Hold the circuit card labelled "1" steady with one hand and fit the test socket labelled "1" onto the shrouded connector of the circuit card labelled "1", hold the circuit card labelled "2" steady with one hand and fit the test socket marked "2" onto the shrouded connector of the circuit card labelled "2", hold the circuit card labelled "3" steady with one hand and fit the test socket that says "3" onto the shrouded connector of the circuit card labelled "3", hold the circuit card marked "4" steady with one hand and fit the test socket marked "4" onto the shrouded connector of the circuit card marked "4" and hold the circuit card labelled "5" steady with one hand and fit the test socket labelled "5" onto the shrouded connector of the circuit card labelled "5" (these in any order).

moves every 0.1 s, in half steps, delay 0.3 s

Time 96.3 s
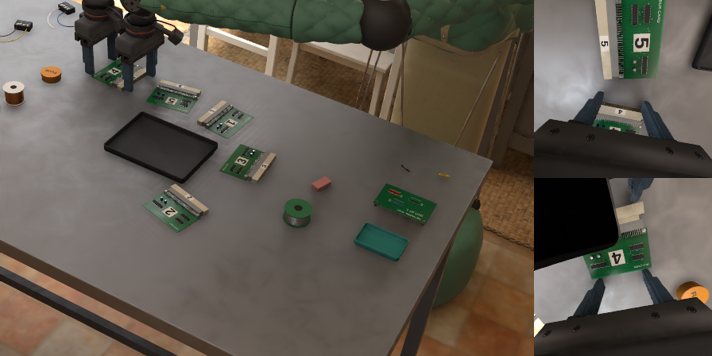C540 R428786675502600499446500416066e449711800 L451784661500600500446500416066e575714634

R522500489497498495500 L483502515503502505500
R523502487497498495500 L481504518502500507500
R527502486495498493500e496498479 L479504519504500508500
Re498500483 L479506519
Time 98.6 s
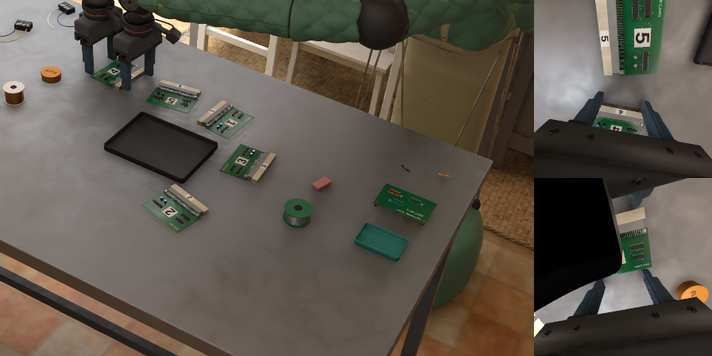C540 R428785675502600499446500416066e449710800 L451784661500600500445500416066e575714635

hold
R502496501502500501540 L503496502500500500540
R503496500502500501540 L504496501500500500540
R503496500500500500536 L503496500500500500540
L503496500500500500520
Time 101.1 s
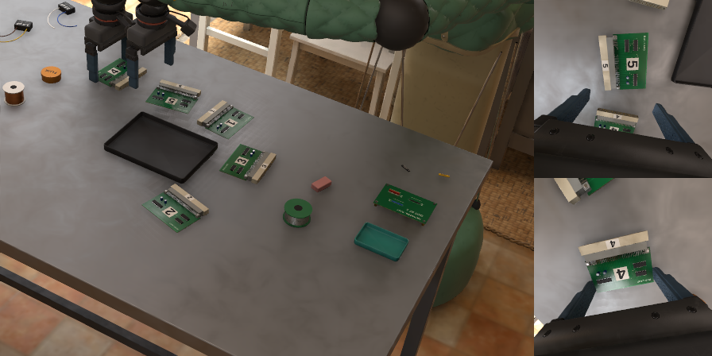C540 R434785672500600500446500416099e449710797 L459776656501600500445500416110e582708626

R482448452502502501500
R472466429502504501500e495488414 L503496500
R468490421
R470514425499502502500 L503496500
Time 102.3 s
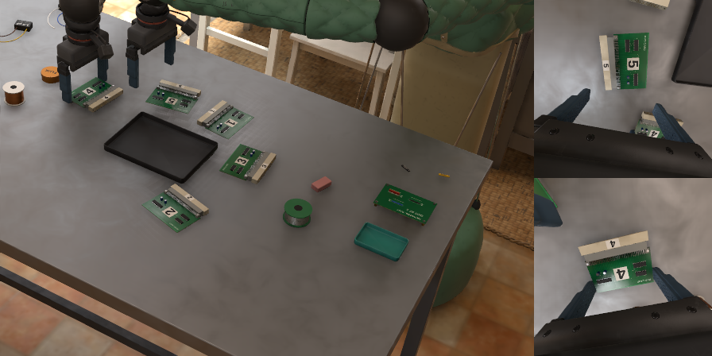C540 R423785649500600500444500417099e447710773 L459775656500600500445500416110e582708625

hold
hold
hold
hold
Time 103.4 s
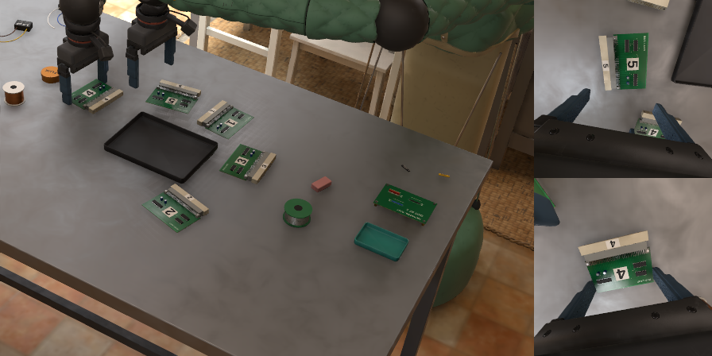C540 R423786649500600500444500417099e447711773 L459775656500600500445500416110e582708625

hold
hold
hold
R503494500 L502492501
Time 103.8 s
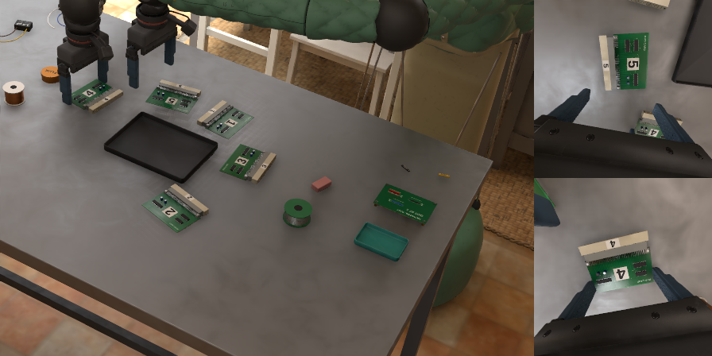C540 R423786649500600500443500418099e447711773 L459776656500600500445500416110e582708626

R503476500 L503474500
R503454500 L504454501
R503426502 L508426499e491474511
R504408501 L510406497e494460511
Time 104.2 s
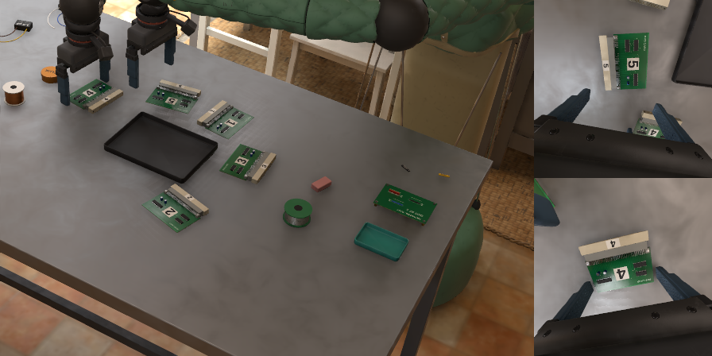C540 R423784649500600500443500418110e447710773 L459774656500600500445500416110e582707626

R504408501 L515394494e499454507
R503422500 L522400492e502460504
R501444498 L531420484
R503464500 L540450476
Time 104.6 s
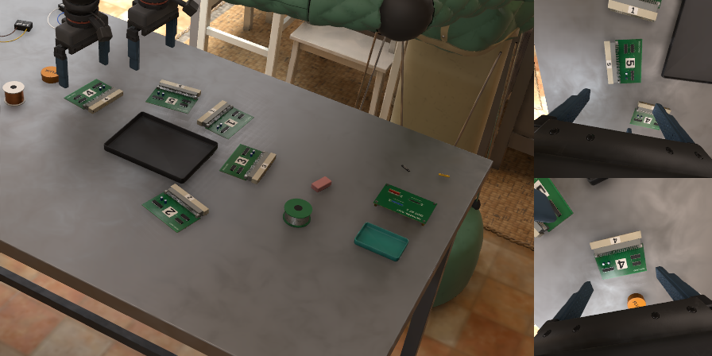C540 R424769649500600500443500418110e447704774 L460758656500600500445500416110e584696624

R503480500 L539476477
R502488501 L529490482
L518496494
hold
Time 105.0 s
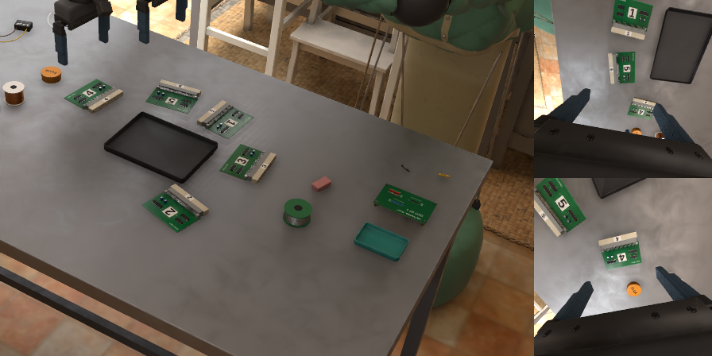C540 R424759649500600500443500418110e448702774 L466744652500600500445500416110e591690618

hold
hold
hold
hold
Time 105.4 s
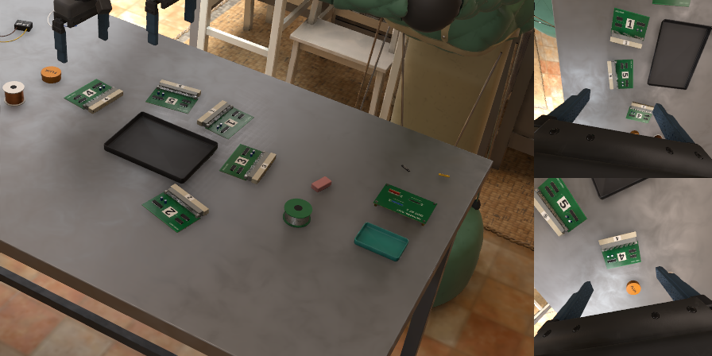C540 R423758649500600500443500418110e448702774 L469743650500600500445500416110e592690617

hold
R504494501 L504496501
hold
hold
R503496500 L503498500
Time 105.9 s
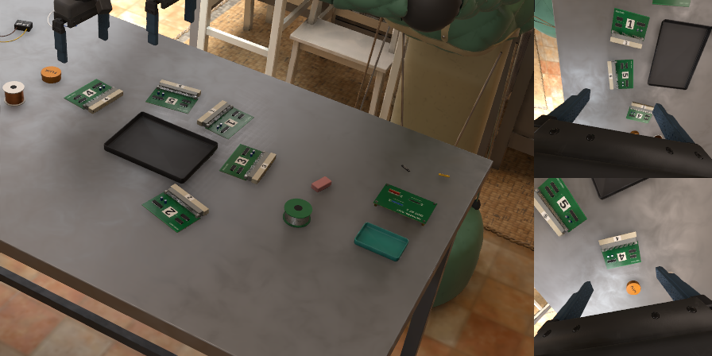C540 R424758649500600500443500418110e448702774 L469743650500600500445500416110e592690617

hold
hold
hold
hold
hold
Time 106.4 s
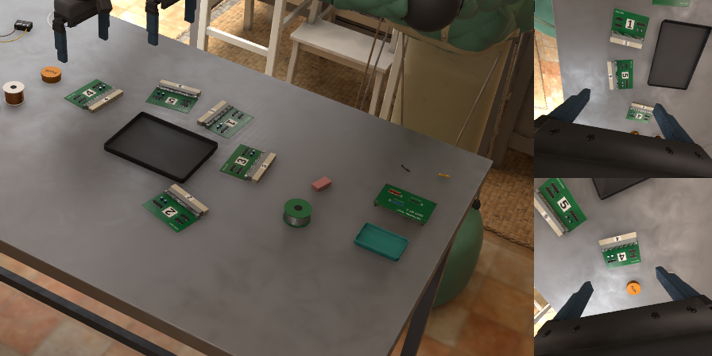C540 R423758649500600500443500418110e448702774 L469743650500600500445500416110e592691616

hold
hold
hold
hold
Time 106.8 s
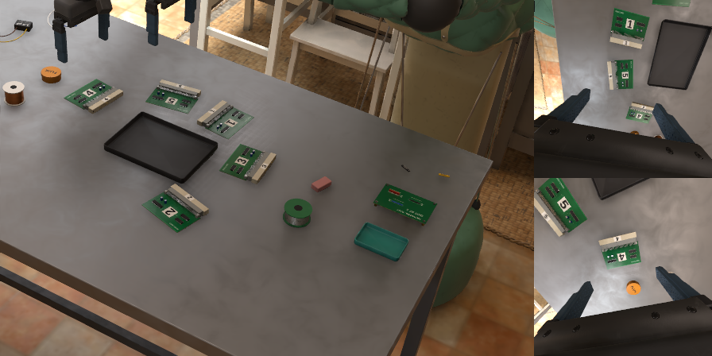C540 R424758649500600500443500418110e448702774 L469743650500600500445500416110e592691616

hold
hold
hold
hold
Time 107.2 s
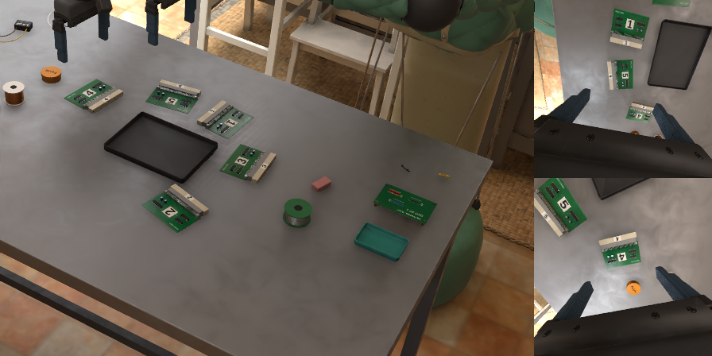C540 R423758649500600500443500418110e448702774 L469743650500600500445500416110e592691616

done
